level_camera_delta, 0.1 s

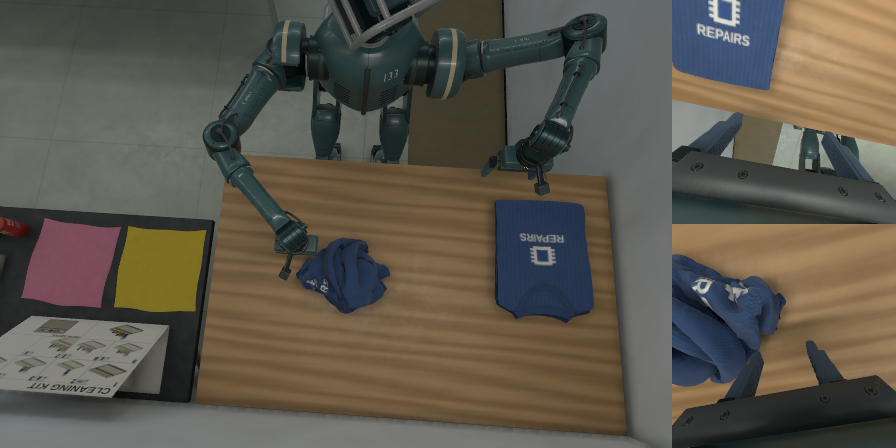R -114 1142 178, 0 100 0, -100 0 7, 60. L 435 989 353, 0 100 0, -100 0 7, 110. Base. Camera 2018, -1 98 22, 100 1 0

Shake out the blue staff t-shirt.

R501500499500500500500 L500500500 B500500500
